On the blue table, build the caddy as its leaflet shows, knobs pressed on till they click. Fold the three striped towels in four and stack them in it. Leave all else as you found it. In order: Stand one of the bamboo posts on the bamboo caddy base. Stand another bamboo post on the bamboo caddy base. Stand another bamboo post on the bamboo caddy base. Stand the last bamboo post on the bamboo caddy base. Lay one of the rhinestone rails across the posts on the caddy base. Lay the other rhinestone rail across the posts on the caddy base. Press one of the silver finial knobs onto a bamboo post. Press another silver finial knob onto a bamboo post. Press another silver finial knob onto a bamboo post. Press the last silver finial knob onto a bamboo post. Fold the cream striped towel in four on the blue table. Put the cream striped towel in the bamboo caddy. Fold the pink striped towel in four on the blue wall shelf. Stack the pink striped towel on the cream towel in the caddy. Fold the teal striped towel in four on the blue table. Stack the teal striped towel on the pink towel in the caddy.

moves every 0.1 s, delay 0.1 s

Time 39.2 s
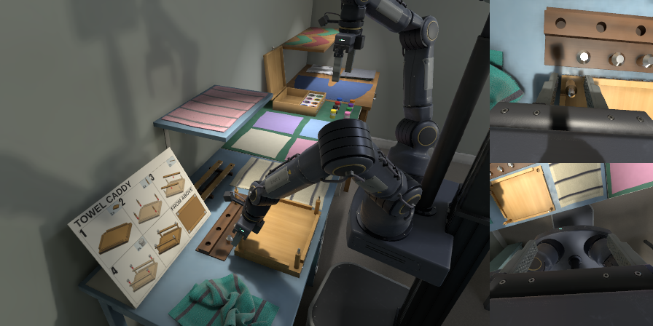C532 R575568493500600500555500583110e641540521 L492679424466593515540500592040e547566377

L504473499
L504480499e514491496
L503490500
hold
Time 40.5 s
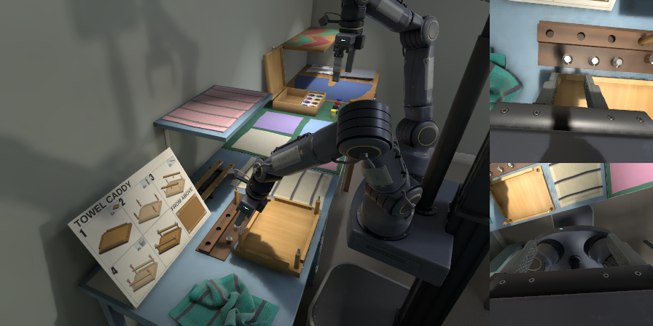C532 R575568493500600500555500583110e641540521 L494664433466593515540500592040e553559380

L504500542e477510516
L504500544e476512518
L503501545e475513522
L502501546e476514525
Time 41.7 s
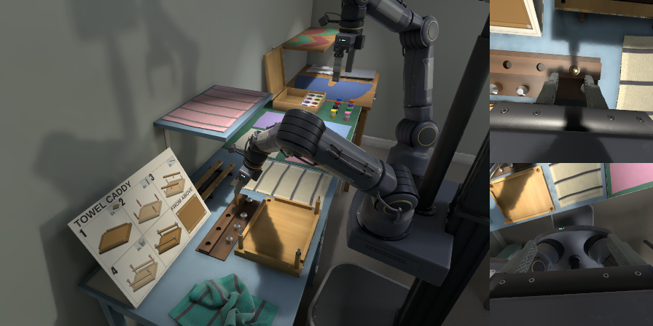C532 R575568493500600500555500583110e641541521 L491671478466593515540500592040e528574406

L492517506e489517506
L492515504
L494512502
L497508502
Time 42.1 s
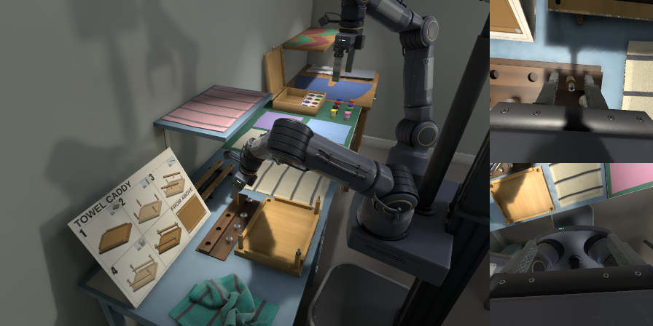C532 R575568493500600500555500583110e641540521 L487679481466593515540500592040e524581409

L499504501
hold
hold
hold
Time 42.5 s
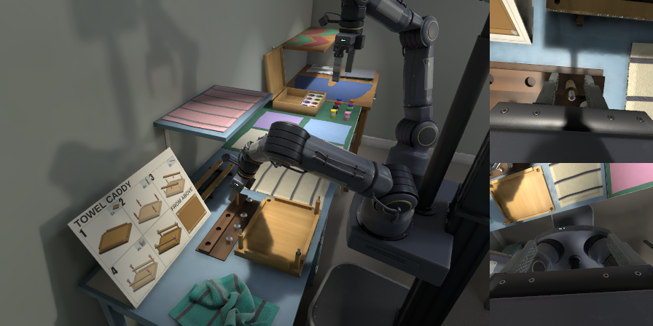C532 R575568493500600500555500583110e641540521 L486681481466593515540500592040e523583410

L501499500500500500460
hold
hold
hold
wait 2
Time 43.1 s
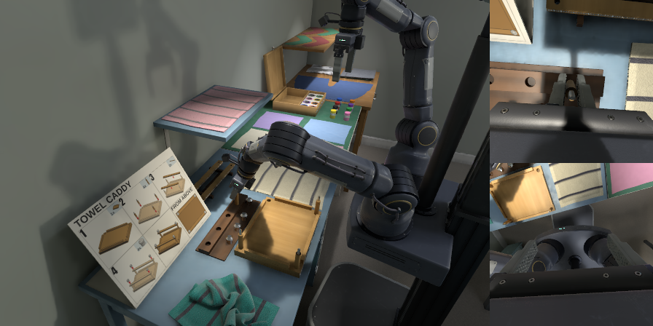C532 R575568493500600500555500583110e641540521 L486681481466593515540500592015e523583410

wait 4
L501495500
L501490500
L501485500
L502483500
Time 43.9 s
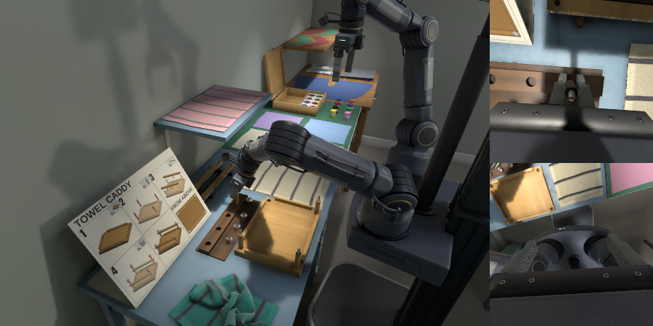C532 R575568493500600500555500583110e641540521 L486680481466593515540500592015e523582410

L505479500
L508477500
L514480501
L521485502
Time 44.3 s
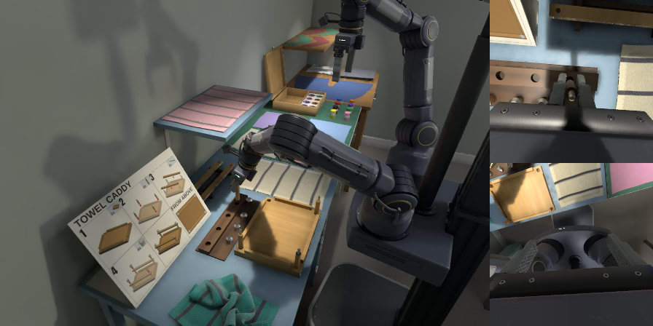C532 R575568493500600500555500583110e641540521 L488671481466593515540500592016e526577408

L531491503e507489501
L538496504e506491503
L542499505
L540500504
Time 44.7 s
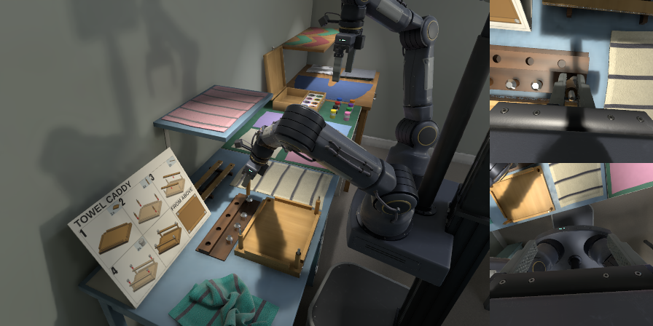C532 R575568493500600500555500583110e641540521 L500667483466593515540500592015e530572408

L533501503
L525504503
L517510502
L513515501
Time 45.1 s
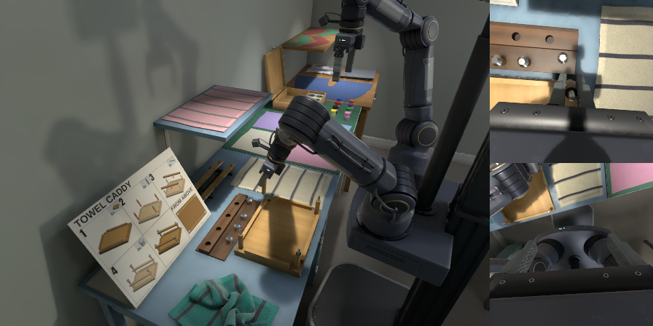C532 R575568493500600500555500583110e641540521 L513668484466593515540500592015e532568412

L510514501
L507511501
L504506500
hold
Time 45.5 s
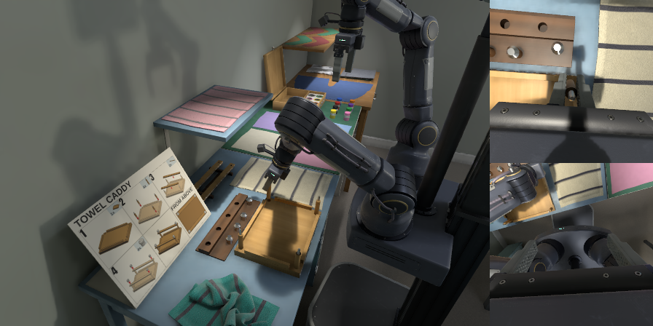C532 R575568493500600500555500583110e641540521 L518674485466593515540500592015e530571416

hold
hold
L500500500
L500502500
L500504500
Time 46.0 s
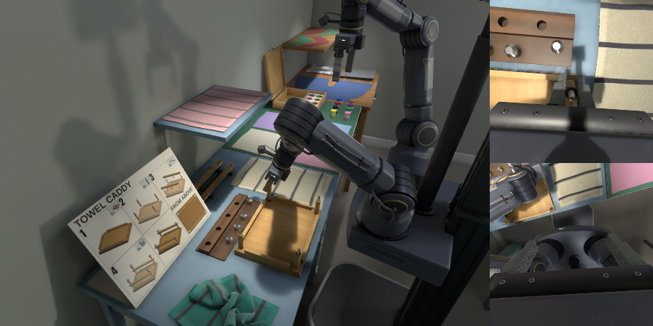C532 R575568493500600500555500583110e641540521 L518675485466593515540500592015e530571416

L500505500
L501505500
L501504500
L501503500e496506500
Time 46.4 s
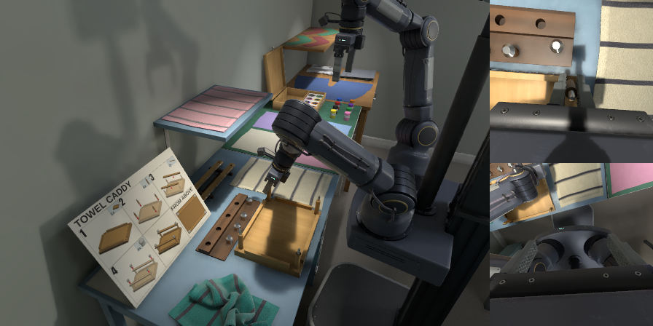C532 R575568493500600500555500583110e641540521 L518677485466593515540500592015e529573417

L500504500
hold
hold
hold
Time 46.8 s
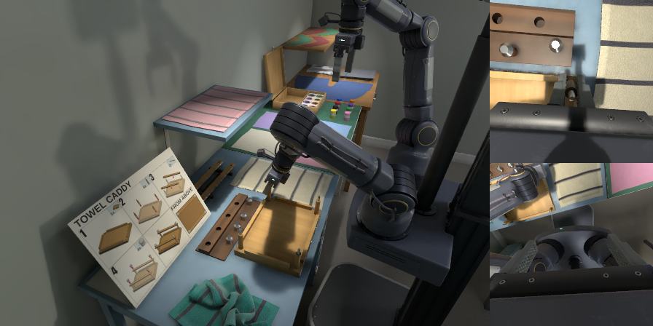C532 R575568493500600500555500583110e641540521 L518678485466593515540500592015e528574417

L501500500
L501502500
L501505500
L501506500
L501506500
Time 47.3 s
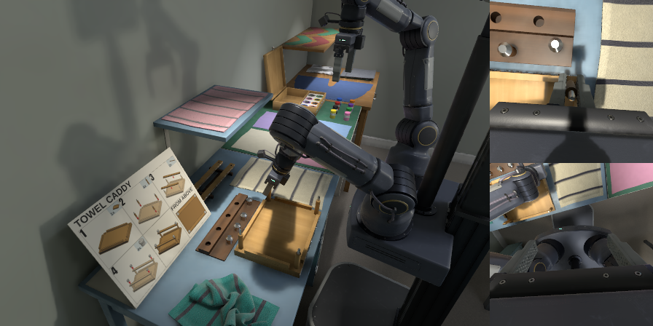C532 R575568493500600500555500583110e641540521 L518680485466593515540500592015e527575418

L501505500
L501505500
L501505499
hold
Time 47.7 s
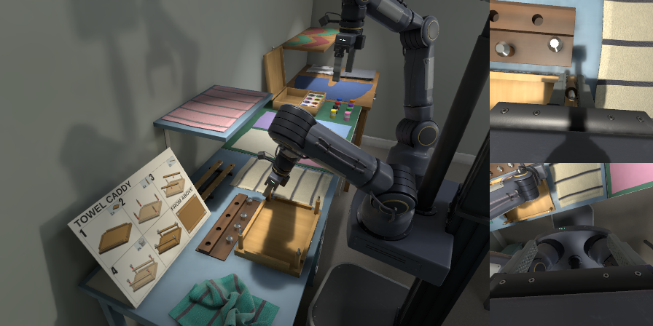C532 R575568493500600500555500583110e641540521 L518681485466593515540500591015e526576418

hold
L500504499
L501502499500499500510
L501500499
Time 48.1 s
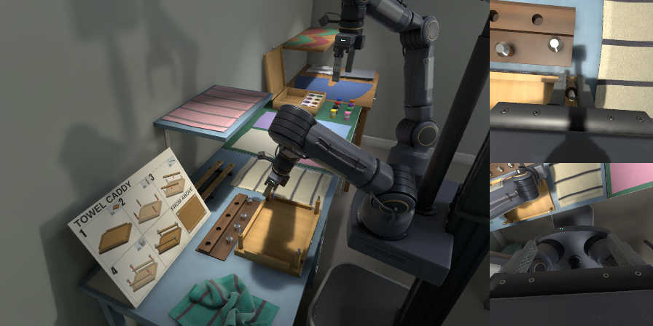C532 R575568493500600500555500583110e641540521 L518681485466593515540500592015e526576418

L501499499500500501518
hold
hold
hold
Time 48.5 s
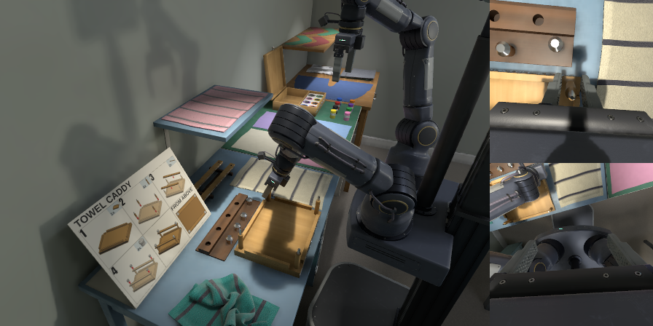C532 R575568493500600500555500583110e641540521 L518681485465593515540500592033e527576418

L501499500500500500509
hold
L501498500
L501493500
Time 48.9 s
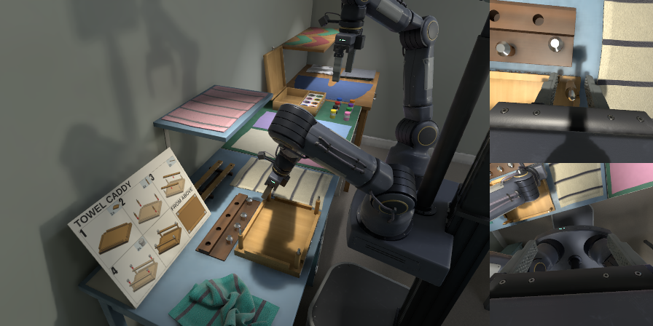C532 R575568493500600500555500583110e641540521 L518681485465593515540500592042e527576418

L502485499
L503476499
L504471499
L504474499
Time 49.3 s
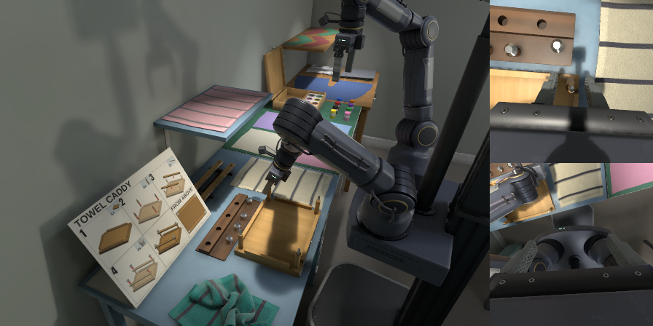C532 R575568493500600500555500583110e641540521 L518674485465593515540500592042e529572416

L503479499
L502489499
hold
hold
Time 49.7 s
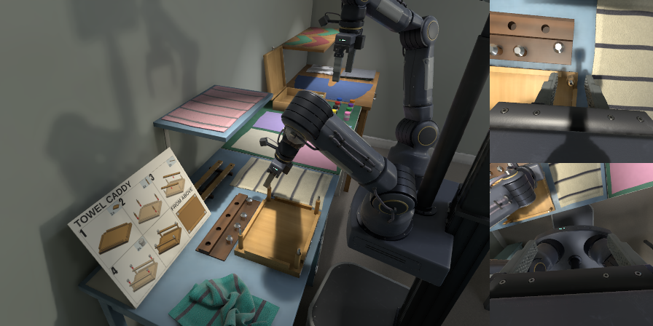C532 R575568493500600500555500583110e641540521 L519667484465593515540500592042e534566413

L501498500500502499500
L500497500500504498500
L500495499499507498500
L501494499498510497500
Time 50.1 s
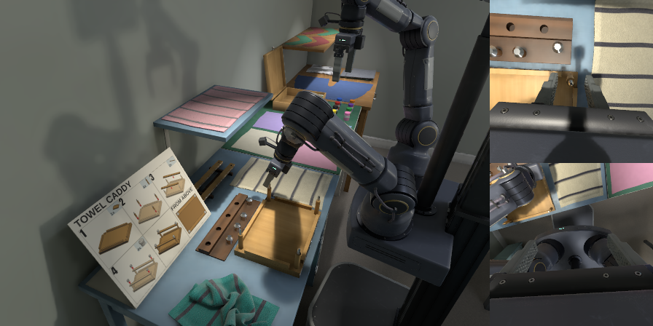C532 R575568493500600500555500583110e641540521 L519666484468593516544500590042e534566412

L500492499498512496500e498504488
L500492499497513495500
L500493498496515495500
L500493499496516496500
